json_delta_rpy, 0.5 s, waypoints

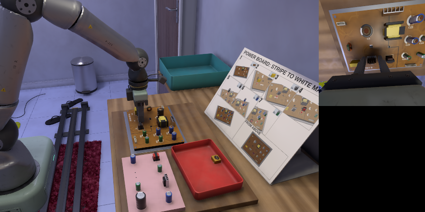R 476 136 49, 0 0 -100, 0 -100 0, 36. Base. Camera 381 -693 561, 17 85 -49, 98 -21 -1

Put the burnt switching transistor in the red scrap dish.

{"arm": {"position": {"x": 0.0, "y": 0.0, "z": -0.6}, "grip": 0.20}, "base": {"forward": 0.1, "left": 0.1, "turn_left": 0.0}}
